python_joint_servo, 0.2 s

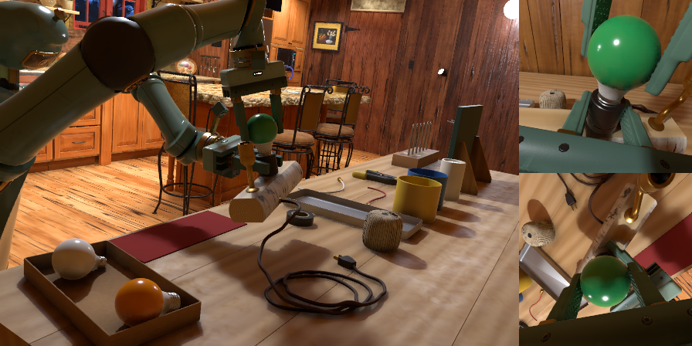R joints -21 144 67 80 152 -116 -14, 618 -254 217, 26 -6 -96, -97 -2 -26, 59. L joints 141 -12 -123 80 157 38 129, 637 -263 156, 59 -81 -1, -80 -58 -16, 38. Torso joints 119. Camera 267 -1060 345, 39 89 -23, 92 -38 11
right.servo_j([-0.372, 2.517, 1.169, 1.392, 2.651, -2.020, -0.237])
right.gripper.move(0.059)
left.servo_j([2.456, -0.216, -2.144, 1.396, 2.744, 0.665, 2.253])
left.gripper.move(0.038)
torso.move(0.119)

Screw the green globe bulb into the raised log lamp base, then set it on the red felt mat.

right.servo_j([-0.366, 2.524, 1.152, 1.388, 2.664, -2.013, 0.297])
right.gripper.move(0.056)
left.servo_j([2.456, -0.217, -2.145, 1.395, 2.743, 0.670, 2.251])
left.gripper.move(0.000)
